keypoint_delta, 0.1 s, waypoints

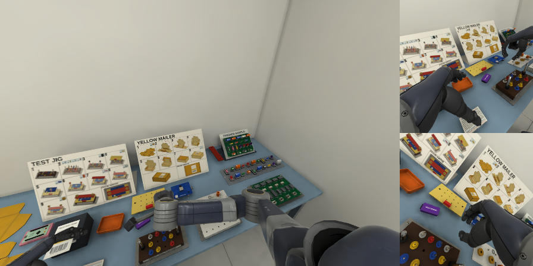R -160 586 313, -4 100 8, -40 -9 91, 24, tips 15 28 124, 24 67 125, 6 67 125, -10 40 66, -21 39 59. L -415 568 161, 53 83 19, 6 19 -98, 96, tips 15 12 123, 21 -106 124, 4 -106 125, -13 -107 122, -28 -104 102. Base. Camera 715, 0 53 85, 100 0 0

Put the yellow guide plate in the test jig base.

R441510537499502502497498510t500499500i500500500m500500500r500500501l500500500 L501499499499502501498501501 B500500500
